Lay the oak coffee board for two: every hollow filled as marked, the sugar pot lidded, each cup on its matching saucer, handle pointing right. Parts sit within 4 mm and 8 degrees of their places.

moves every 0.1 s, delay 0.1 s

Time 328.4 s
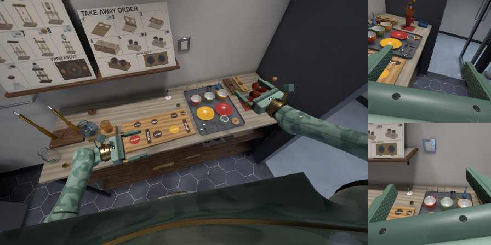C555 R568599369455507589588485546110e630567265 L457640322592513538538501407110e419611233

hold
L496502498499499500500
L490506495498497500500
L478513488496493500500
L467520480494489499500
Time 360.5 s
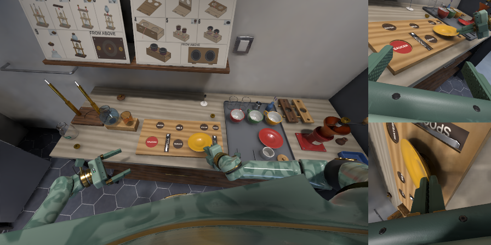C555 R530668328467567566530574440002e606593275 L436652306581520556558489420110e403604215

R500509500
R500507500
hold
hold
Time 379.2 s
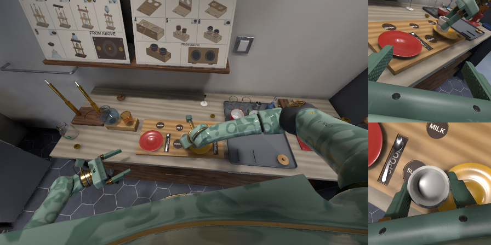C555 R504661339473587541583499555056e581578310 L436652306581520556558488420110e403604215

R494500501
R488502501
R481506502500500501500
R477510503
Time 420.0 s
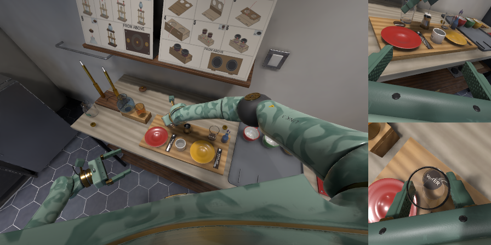C555 R481660371470582549585500552052e549575314 L436652306581520556558488420110e404604215

R495511508
R498510503
R500508501
R500504501
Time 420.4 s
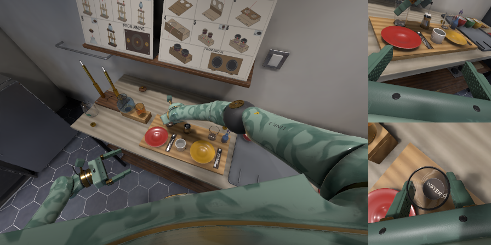C555 R479665375470582549585500552052e540578310 L436652306581520556558488420110e404604215

hold
hold
R500501499500500500514
hold
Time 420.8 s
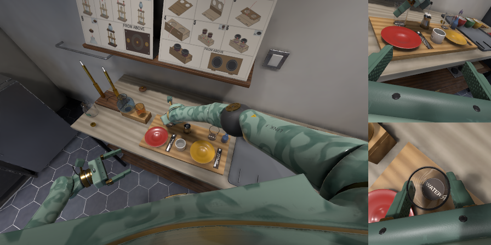C555 R479666375470582549585500552052e538579309 L436652306581520556558488420110e404604215

hold
R500499500
hold
R501496498
R503493496
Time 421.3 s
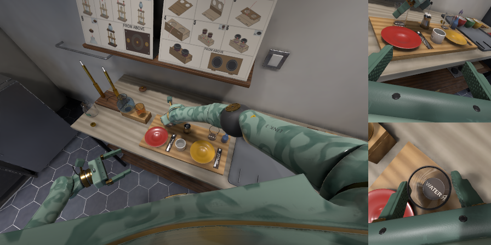C555 R479666375470582549585500552066e539578309 L436652306581520556558488420110e404604215

R507487491
R511482484499501500500e534485517
R521483474498505499500
R530487466498509498468
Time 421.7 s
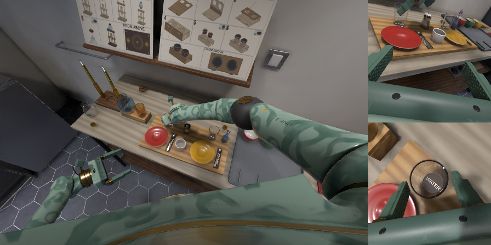C555 R481661371470582549586500551066e548575313 L436652306581520556558488420110e404604215

R540492462498513498500
R547495460498516498500
R552498459497518499500
R555501457496520499500
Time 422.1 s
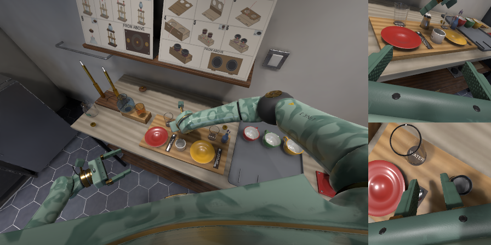C555 R496657356481584551593499536034e567574315 L436652306581520556558488420110e404604215

R556503458496522499500
R556504458497522500500
R556505459498523501500
R557506458498523501500
